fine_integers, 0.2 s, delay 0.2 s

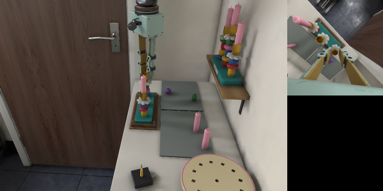R 651 626 160, 0 0 -100, -61 79 0, 36. Base. Camera 711 -254 599, -7 84 -54, 100 8 -1
65081,62614,16012,10198,-29700,-5,3614,0,0,0

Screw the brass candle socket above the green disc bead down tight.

65080,62570,16018,19250,-24816,-8,3616,-1,0,2
